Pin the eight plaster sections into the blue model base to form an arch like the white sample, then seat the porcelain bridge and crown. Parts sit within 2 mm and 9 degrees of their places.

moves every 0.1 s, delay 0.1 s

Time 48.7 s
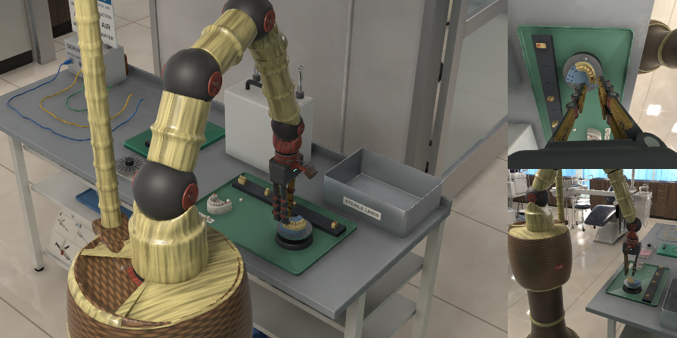C533 R528809683500600501440501420027e502651636

R504495526499502500500
R507497540500503500500
R509500548500503500500
R509503549500503500500
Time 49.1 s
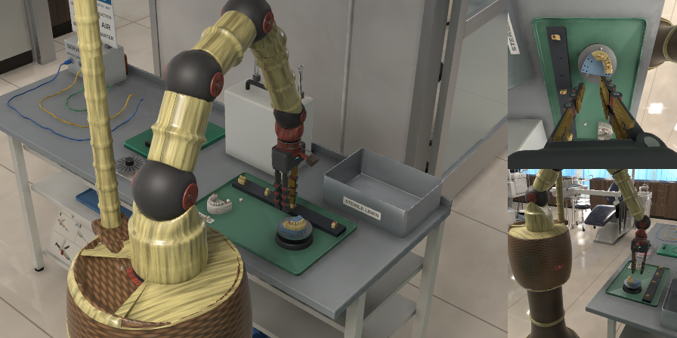C533 R531808696500600500438500422032e502653640

R508510545501503500500
R507516538
R505519528501502499500
R503517518
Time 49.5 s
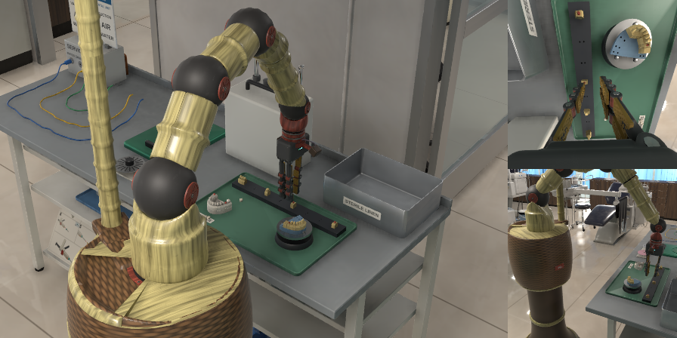C533 R534814715500600499435499424032e503665649

R501510509
R501504503502500500500
hold
hold
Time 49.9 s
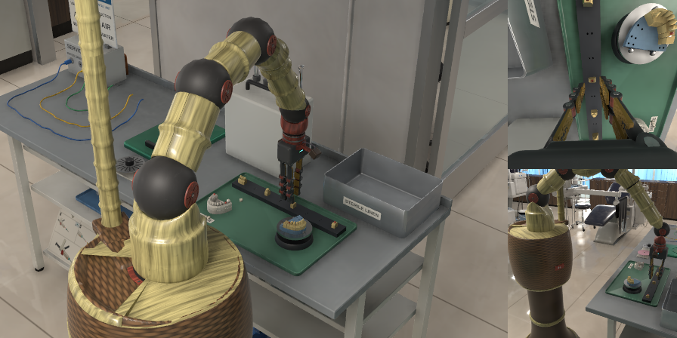C533 R535818719500600500434500425032e504672653

R499499498
hold
hold
hold
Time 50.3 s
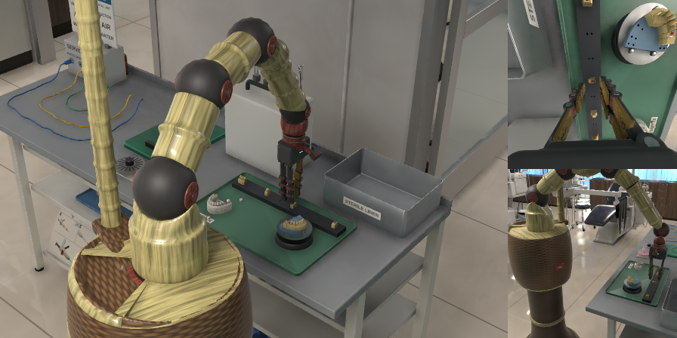C533 R535819719500600500434500425032e504672653

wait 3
R500500499
R500502499
R499507499
R499510499
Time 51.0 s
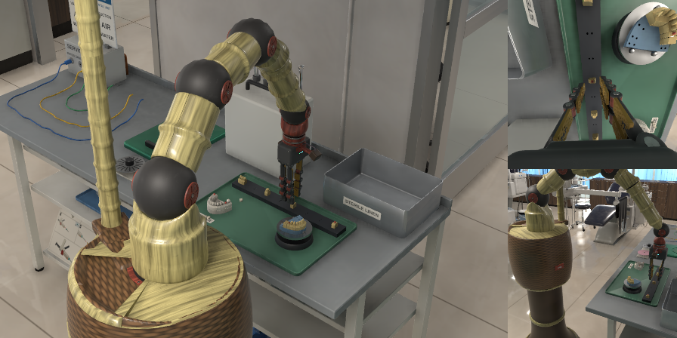C533 R535819719500600500434500425032e504673653

R499510498
R500507499500500500482
R500505498
hold
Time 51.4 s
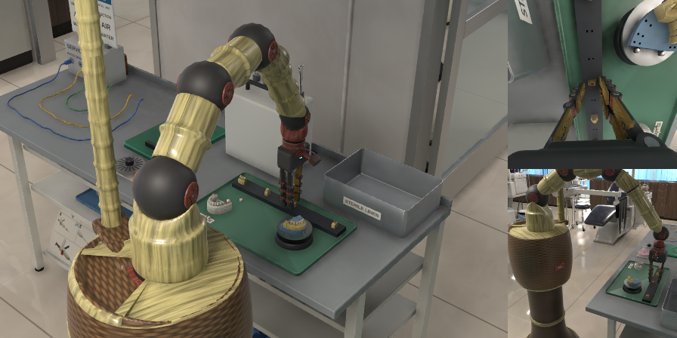C533 R535824719500600500434500425032e504677654

hold
hold
R499498499500500500487
hold
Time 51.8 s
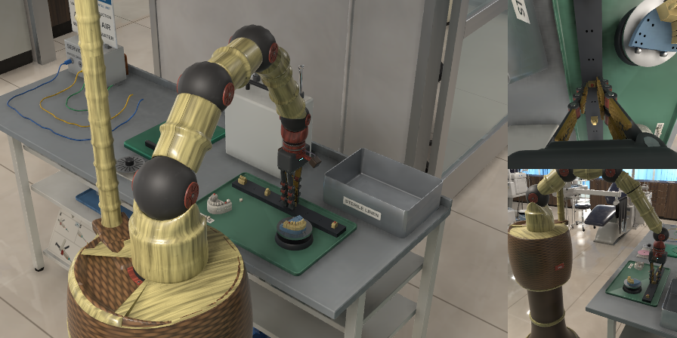C533 R535825719500600500434500425018e505677655

hold
R500498498500500500493
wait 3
R499496499
R499491499
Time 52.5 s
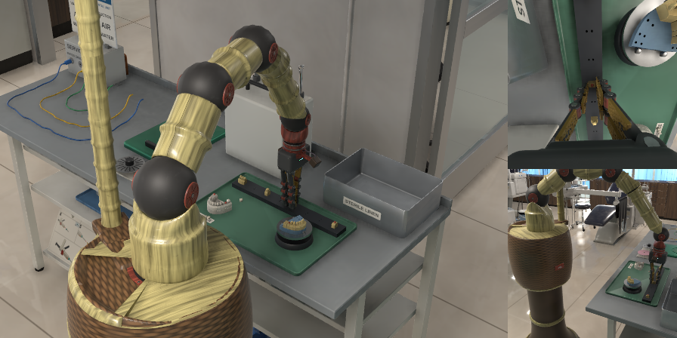C533 R535825719500600500434500425017e505678655

R499480497
R498469493
R496461484500501500500
R493460472
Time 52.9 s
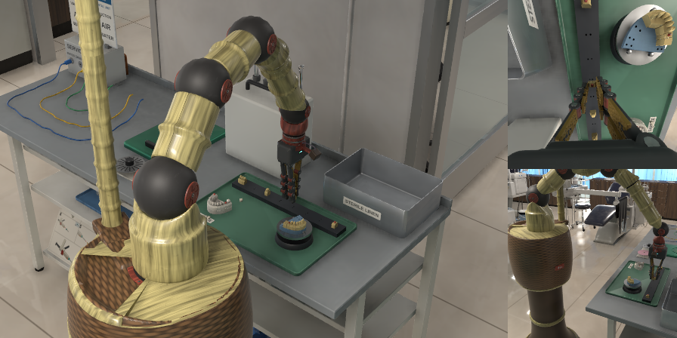C533 R534816717500600500434500425017e504671652

R489468460500502500500
R487479451
R486489450499502500500
R488496454499502501500
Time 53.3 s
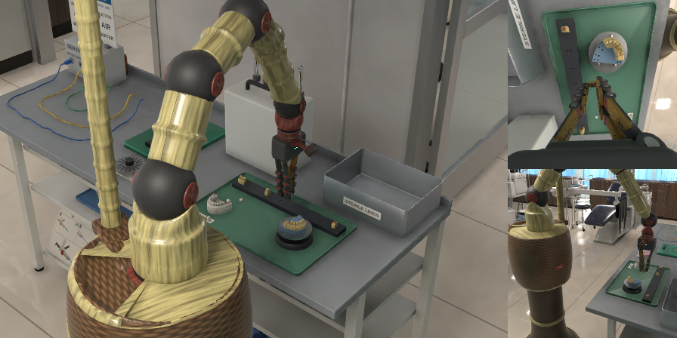C533 R530805700501600501432501426017e500654642

R490501462499502501500
R492505471
R495507482499501500500
R497509489
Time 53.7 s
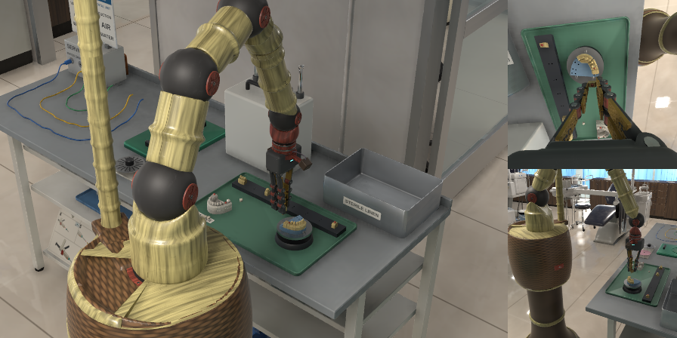C533 R526806686500600501430500428017e500648636

R499507495
R499503497
R500499499
hold
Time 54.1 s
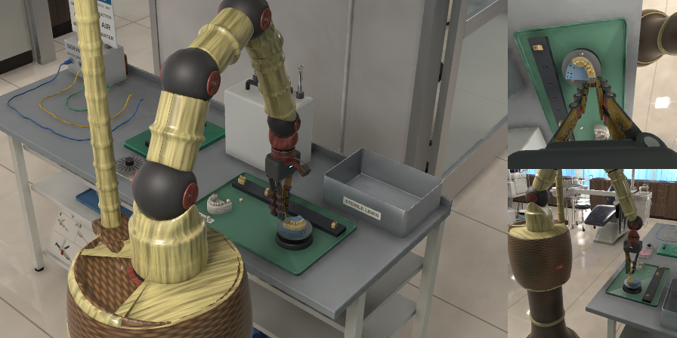C533 R526809684500600500430500429017e500650636

hold
hold
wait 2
R500500498
R500502498
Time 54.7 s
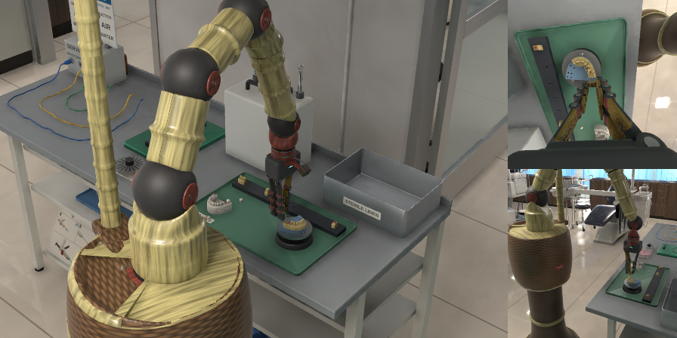C533 R526809684500600500430500429017e500650636

R500503498
R500504499
R500503498
R500502498
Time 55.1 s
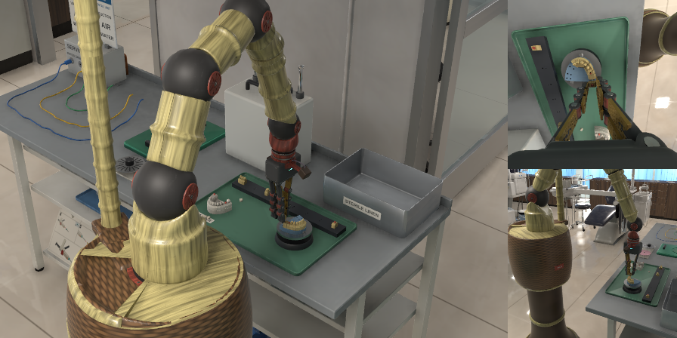C533 R526811684500600500430500429017e501652637

R500500498
R500500498
R500500498
R500502498
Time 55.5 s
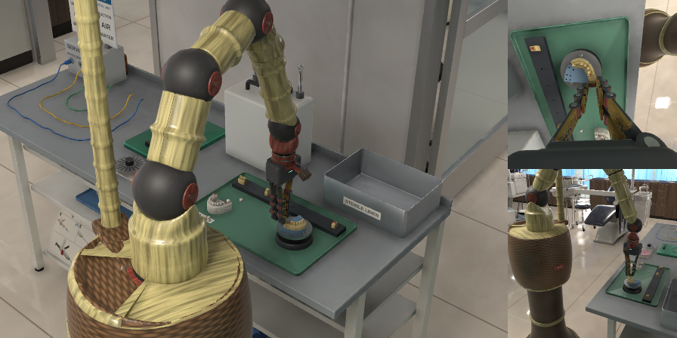C533 R526812684500600500430500428017e501652637

R499503499
R499503499
R500502499
R500502498
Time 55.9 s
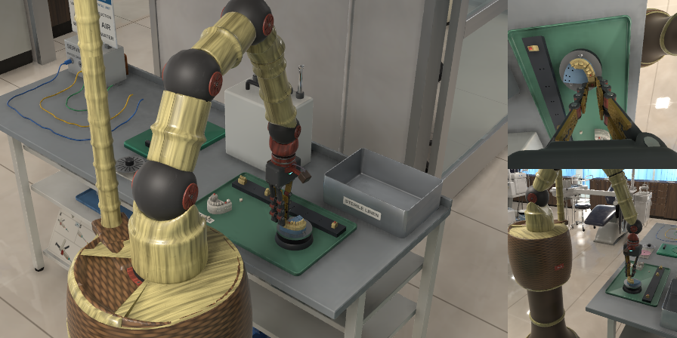C533 R526814684500600500430500429017e502654638

R500502498
R499502499
hold
R500498499
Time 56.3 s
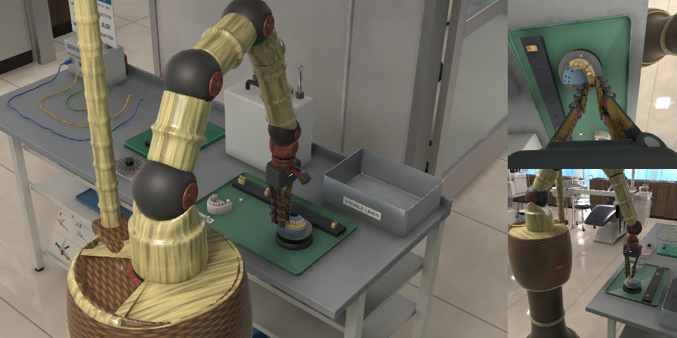C533 R526815684500600500430500429017e502655639

hold
hold
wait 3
R499498499500500500510
R499498499500500500507
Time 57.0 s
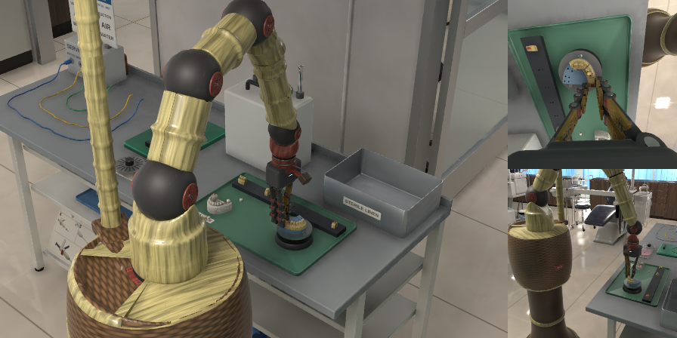C533 R526815684500600500430500429017e502655639

hold
hold
hold
hold
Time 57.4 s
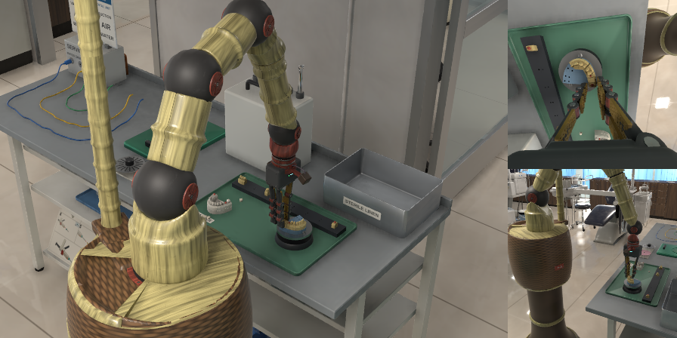C533 R526815684500600500430500429024e502655639

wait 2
R500496498
R500492498500500500508
R500485499
R499481500
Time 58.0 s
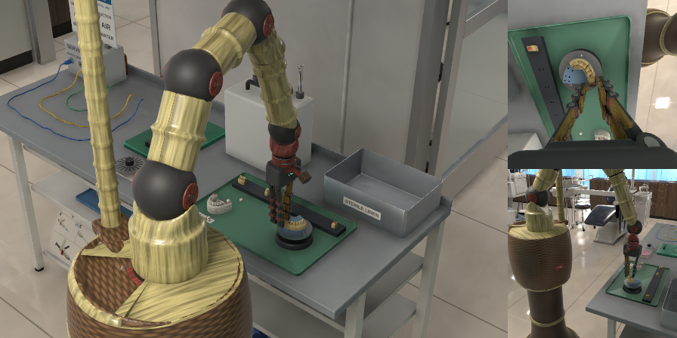C533 R526814684500600500430500429024e502654638

R497483505
R493489512
R488494528500499500500
R482498542500497500500
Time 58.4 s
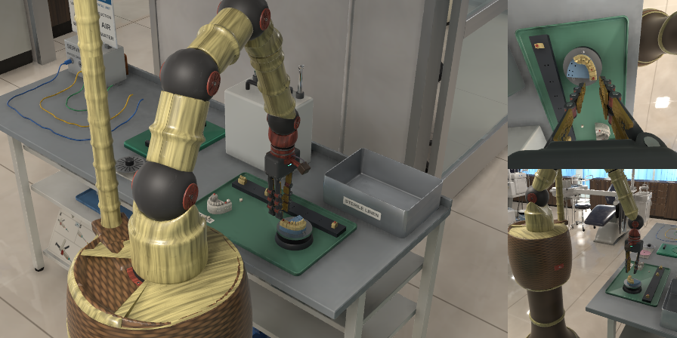C533 R525808687500600500430500429032e499650637

R478499554500496500500
R475499559501497500500
R475497560501497500500
R475497559501496500500
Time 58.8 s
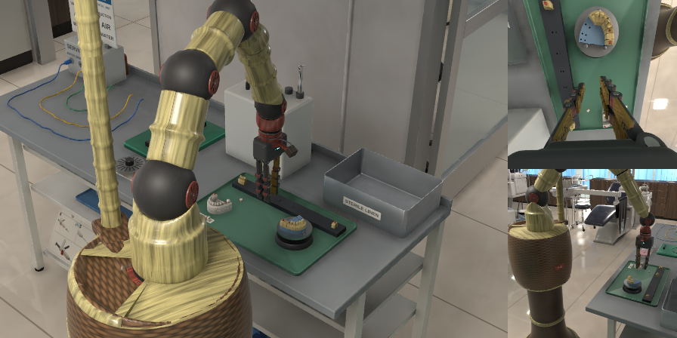C533 R516808709500600500433500426032e493657647

R476499559501496500500
R476502556501497500500
R479510549501497500500
R483517541
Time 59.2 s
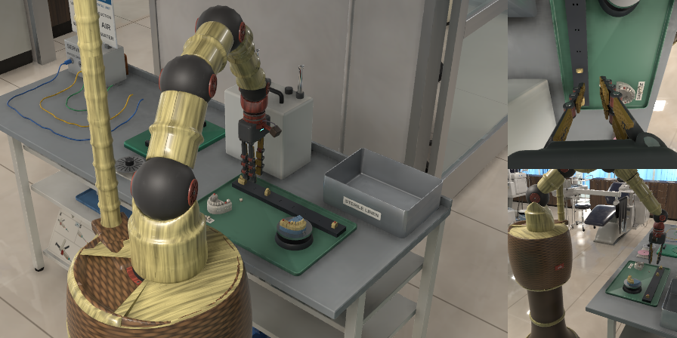C533 R506809734500600499437499422032e486669658

R488520528502498500500
R492517519
R496511508
R498504503
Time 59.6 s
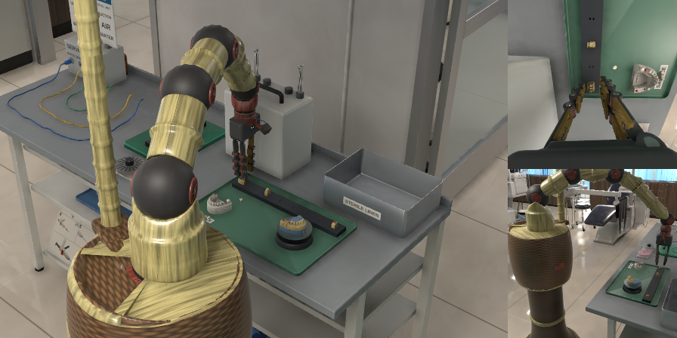C533 R500817748501600499439500420032e482683666

hold
hold
R500499498
hold
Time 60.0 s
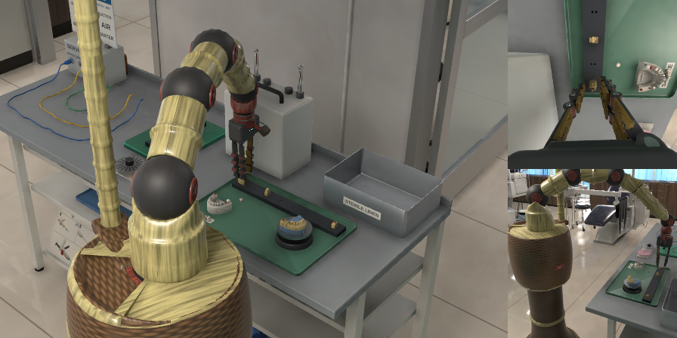C533 R499818750501600500439501420032e482685666

hold
hold
hold
R500497497
hold
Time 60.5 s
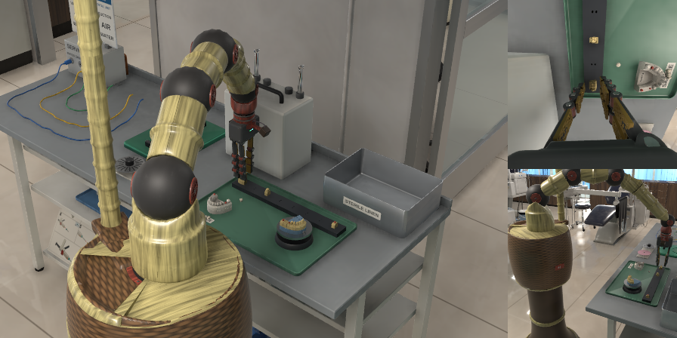C533 R499818750501600500439501420032e482685666

hold
hold
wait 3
R499500499
R499502499
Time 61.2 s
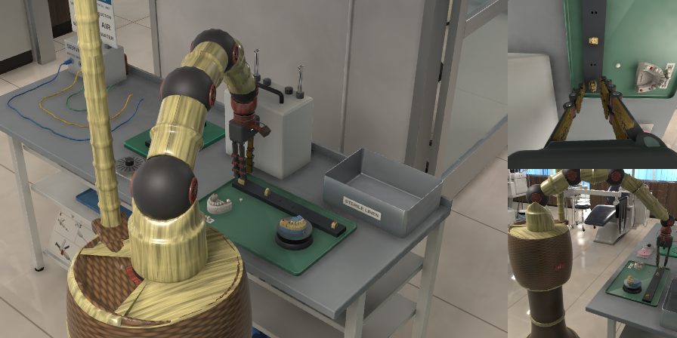C533 R500818749501600500439501420032e482685666

R499507498
R499510498
R499511498
R500508499500500500482
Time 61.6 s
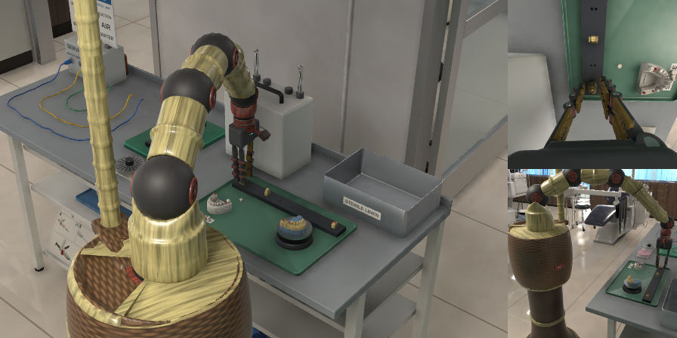C533 R499823749500600500439500420032e482688667

R500504499
R499502498
hold
hold
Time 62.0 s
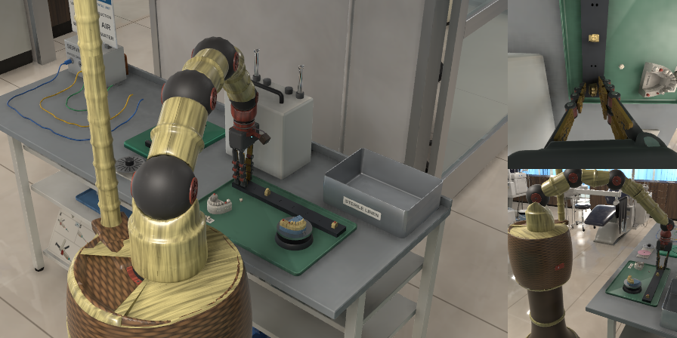C533 R499825750500600500439500420024e482690668

R500497498500500500490
hold
hold
R500498499501500500492
hold
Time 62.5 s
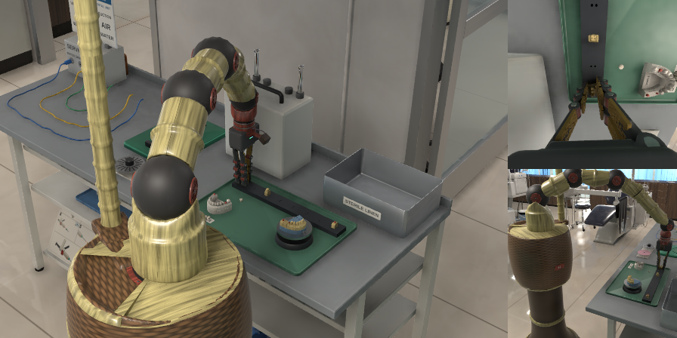C533 R499825749500600500439500420018e482690668

hold
hold
R499495499
R499491498500500500500
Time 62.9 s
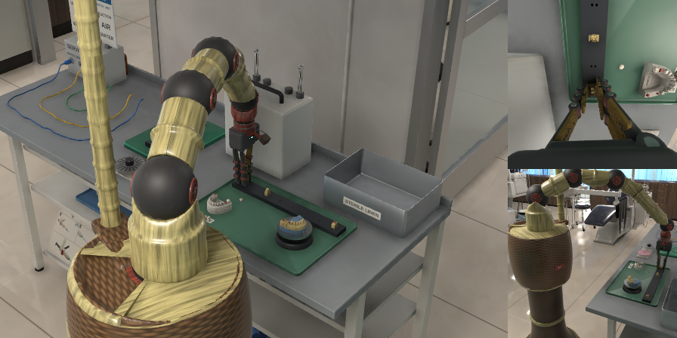C533 R499825750500600500439500420018e483690668

R500481498500501500500
R501471496500503500500
R504462492500511500500
R507460486500521500500
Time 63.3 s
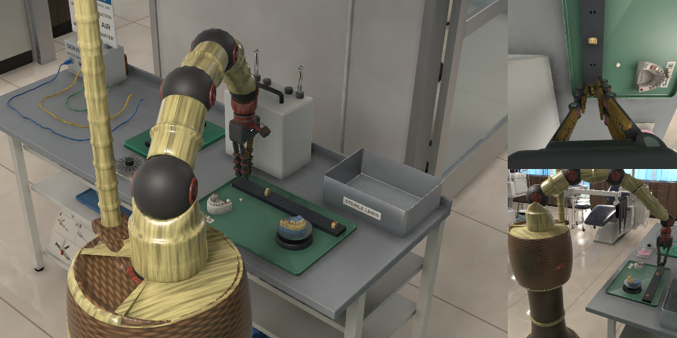C533 R500817749500600501436501423018e482684666

R512466479499534500500
R517476473499545500500
R519488470499550500500
R519494470500552500500
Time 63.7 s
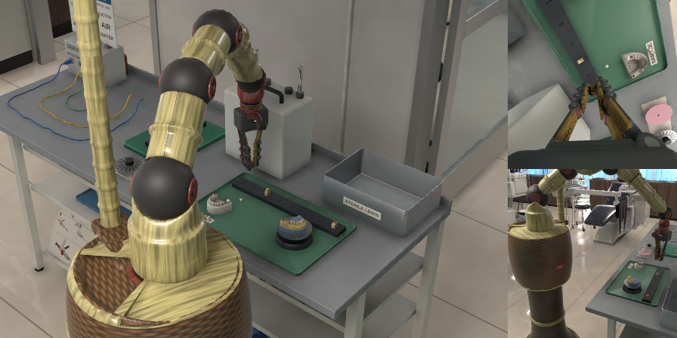C533 R506805740500600501406501467018e485670660

R519498468499553500500
R519497468499553500500
R519498468500553500500
R519498469500553500500
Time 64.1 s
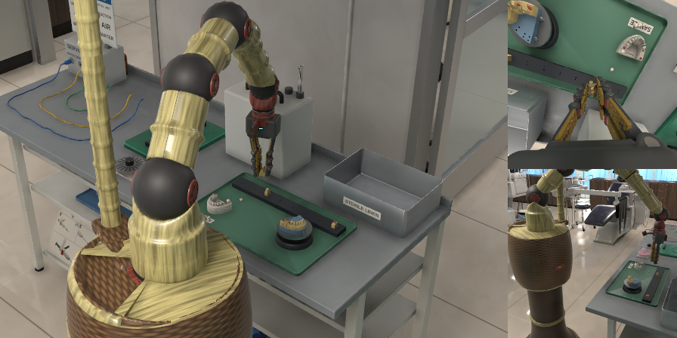C533 R514804727500600500409500542018e490663654

R519498469499553500500
R519497469499553499500
R518498469499553499500
R519498469500554500500
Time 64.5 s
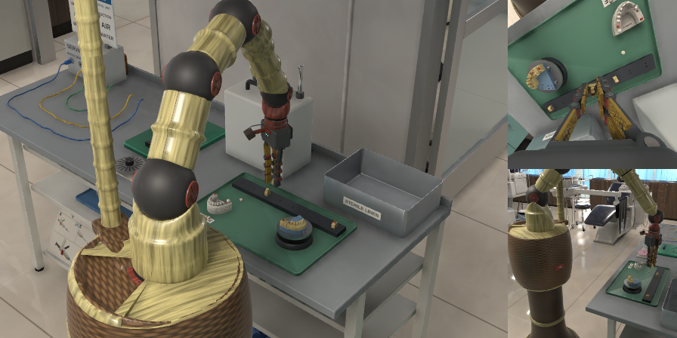C533 R523804715500600500466500594018e495658648

R519498469500554500500
R519498468500553500500
R519498469499552499500
R518498470499551499500
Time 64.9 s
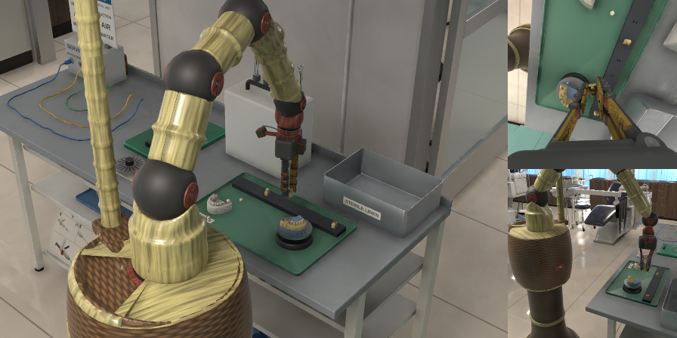C533 R531804702500600501543500590018e500654642

R516498472500547499500
R515498475500542499500
R512501480500534500500
R509505485500525500500
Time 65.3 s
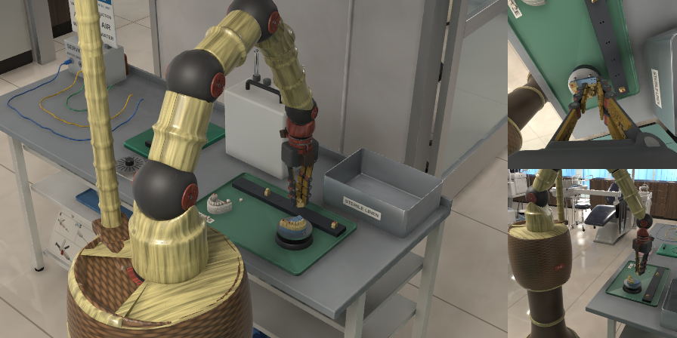C533 R538804691500600501589499545018e505652636

R505509490499516500500
R502509494499509500500
R500506497500504499500
R500502498
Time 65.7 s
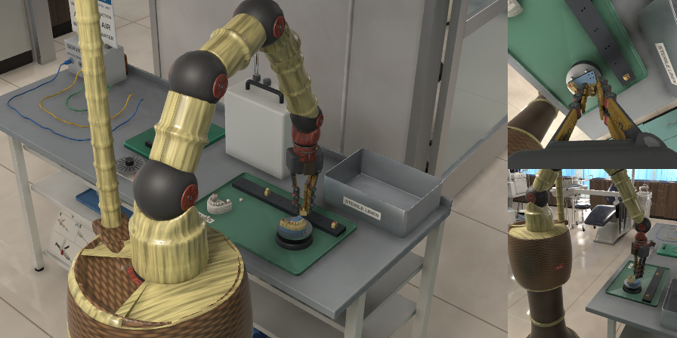C533 R540809688500600500597500525018e507654636

hold
hold
hold
hold
hold
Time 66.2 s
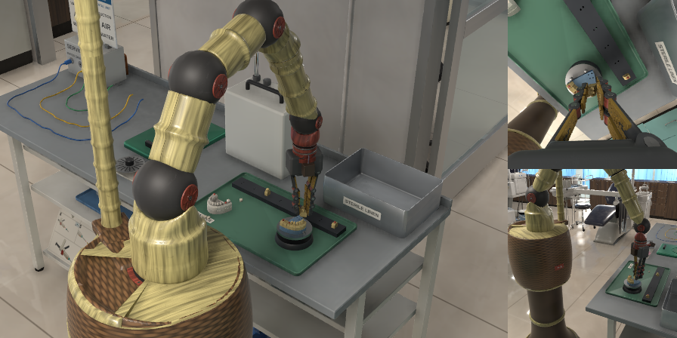C533 R541809688501600500597499525018e507654636

R499499499
hold
R499499499
R499499499
hold
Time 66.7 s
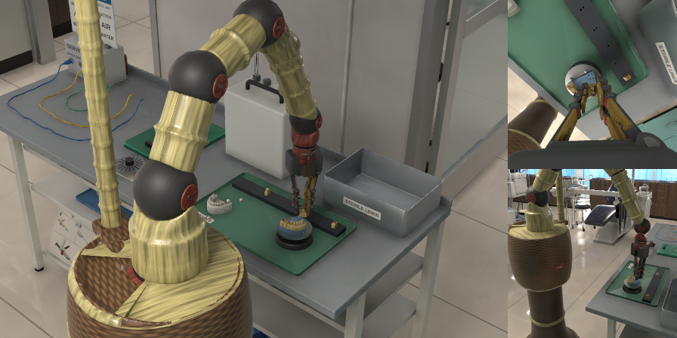C533 R540809688501600500597499525018e507654636

hold
hold
R499499498500501500500
R500501498
R500504498500501500500
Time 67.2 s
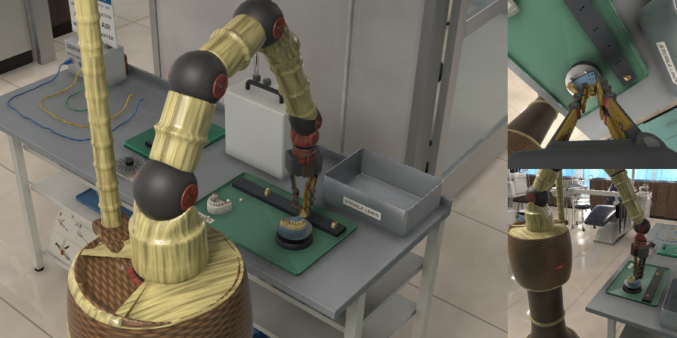C533 R540810688501600500597499524018e507655636

R500504498
R499503498
R500501498501500500500
R500500497
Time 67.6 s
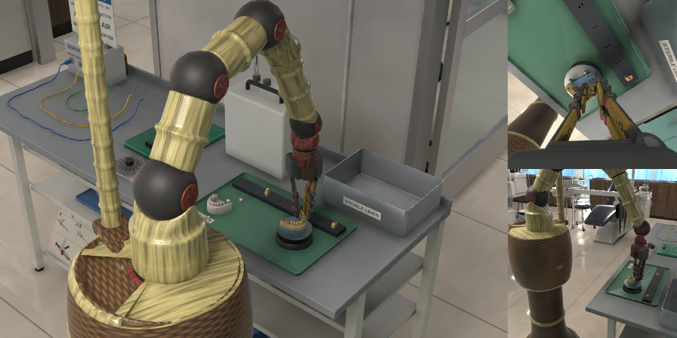C533 R540812688500600500597500523018e508656637

R500500498
R499501499
R499502499
R499502499
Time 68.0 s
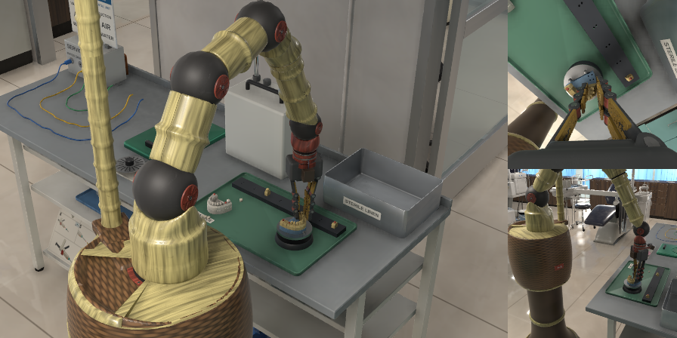C533 R540813687500600500597500523018e508657637

R500502498
R500502498
R499503498
R499502499
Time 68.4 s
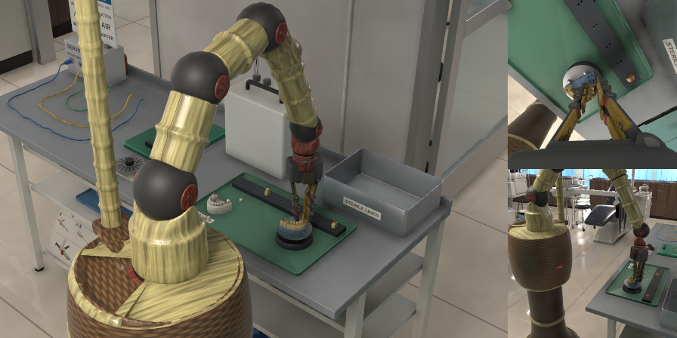C533 R540815687500600500597500523018e509658638

R499502499
hold
R499498499
hold
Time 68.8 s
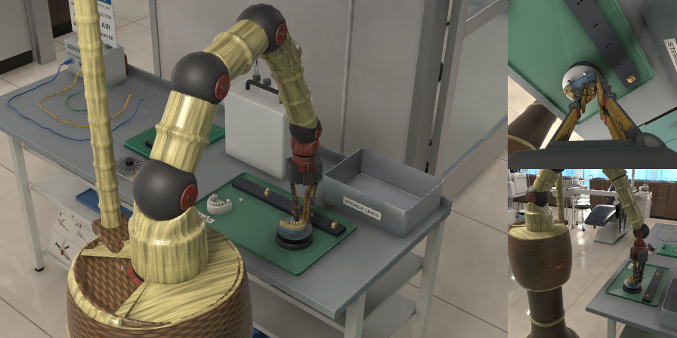C533 R540816687501600500597499523018e509659638

hold
R500498498
hold
hold
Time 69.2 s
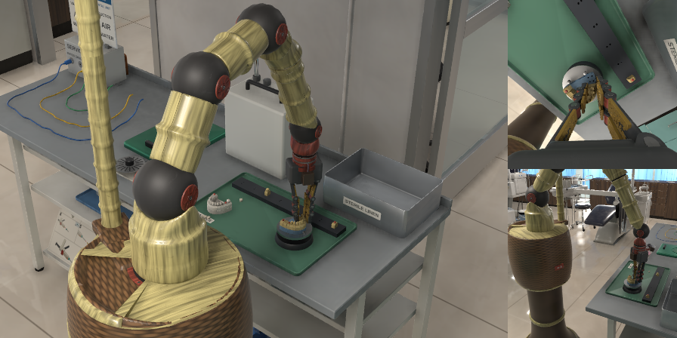C533 R540816687500600500597499523018e509659638

R499498498500500500510
R499498498500500500506
hold
hold
hold
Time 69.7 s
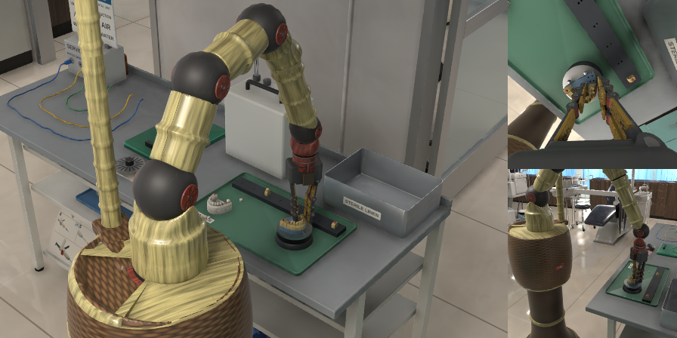C533 R540816687500600500597500523027e509659638

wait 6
R500498499
hold
hold
R500498498
